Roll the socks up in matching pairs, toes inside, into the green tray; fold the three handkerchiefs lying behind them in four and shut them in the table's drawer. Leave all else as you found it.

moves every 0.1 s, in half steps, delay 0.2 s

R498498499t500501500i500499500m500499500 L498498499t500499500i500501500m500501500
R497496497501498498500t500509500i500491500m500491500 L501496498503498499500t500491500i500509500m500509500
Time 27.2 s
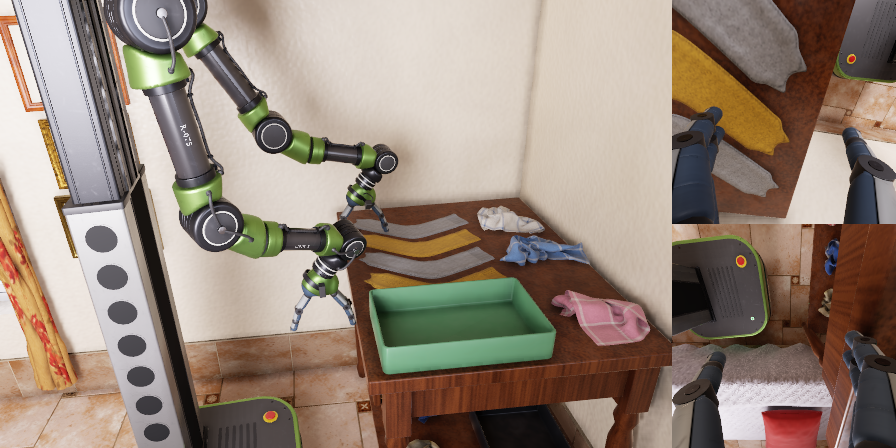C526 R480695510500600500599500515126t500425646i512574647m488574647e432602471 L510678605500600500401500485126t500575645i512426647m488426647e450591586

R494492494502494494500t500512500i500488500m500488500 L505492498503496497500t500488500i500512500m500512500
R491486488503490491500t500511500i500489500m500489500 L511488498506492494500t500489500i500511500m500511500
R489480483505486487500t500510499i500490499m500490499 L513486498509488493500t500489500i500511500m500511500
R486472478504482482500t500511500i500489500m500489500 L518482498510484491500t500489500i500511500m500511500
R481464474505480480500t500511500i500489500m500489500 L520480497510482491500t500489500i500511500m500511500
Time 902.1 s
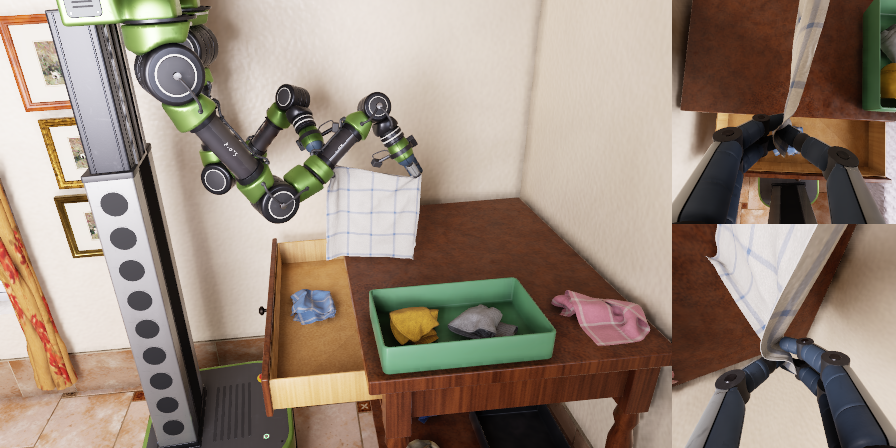C526 R549625584544575550473458587000t500497645i512504647m488501646e454619535 L490625588542591504504503400000t500503641i512496644m488496643e403632619

R500530565502498502500 L493532545506496501500
R498532566 L495534548508494501500
R499536564 L493536547508494501500
R499538563500496500500 L495538548508494499500
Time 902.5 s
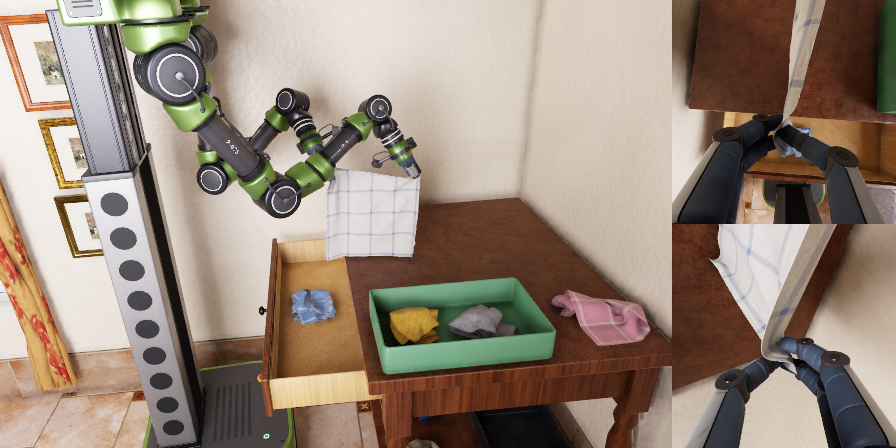C526 R549629594542575550472458586000t500497645i512504647m488501646e455617539 L489629595542591508506506400000t500503641i512496644m488496643e399632620

R497540560 L493540545508494499500
R497542558 L493542545508494499500
R496546556502498500500 L494546544508496501500
R496546552 L494548544508496501500
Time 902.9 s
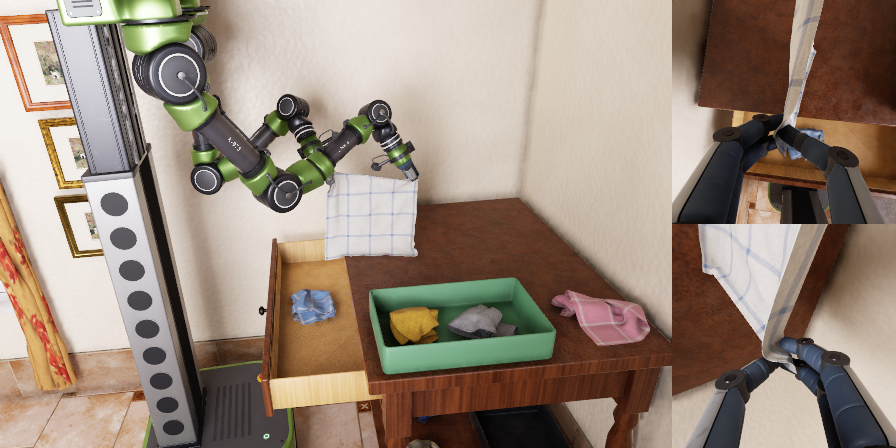C526 R549635604541575551471458586000t500497645i512504647m488501646e455615543 L489635602541590512509509401000t500503641i512496644m488496643e394632621

R496548552502498500500 L494548544508496499500
R497548550 L494550544508494499500
R497548550500498500500 L494548544508494499500
R497548550 L493548545508494501500
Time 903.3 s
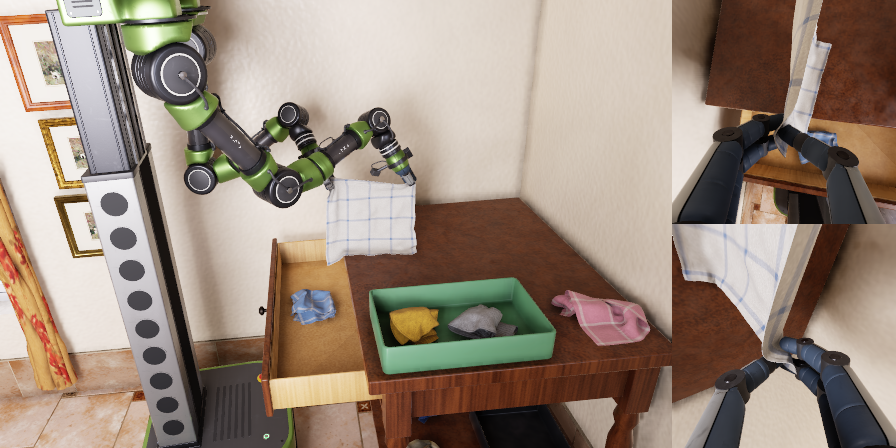C526 R549642612541575552471457585000t500497645i512504647m488501646e455614546 L488642609540590517511514402000t500503641i512496644m488496643e388632621

R497546550500498498500 L495546548508496501500
R496544552502498498500 L495546550508496501500
R494544552 L495544550508496499500
R496542552502498498500 L495542550508496499500
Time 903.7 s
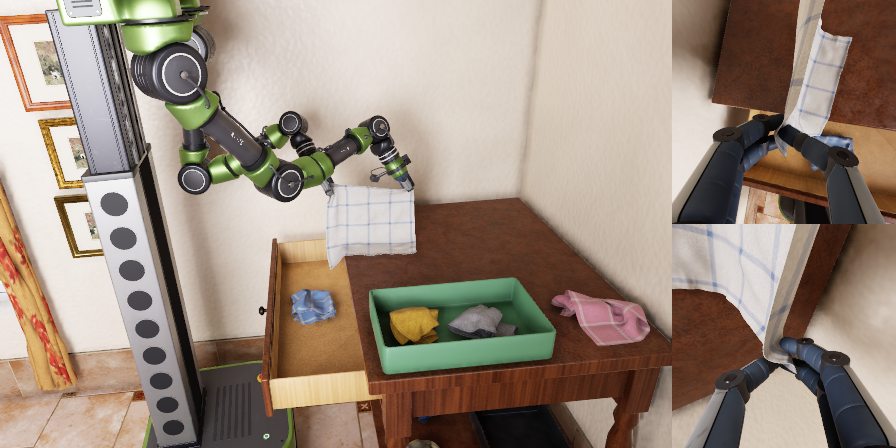C526 R548650620540575552470457585000t500497645i512504647m488501646e456612550 L488650617540589522514518403000t500503641i512496644m488496643e384631620

R494542554502498498500 L494542552508496499500
R494540554502498498500 L494540554508496499500
R494538554 L494540554508496501500
R494538552502498498500 L494538552508496501500
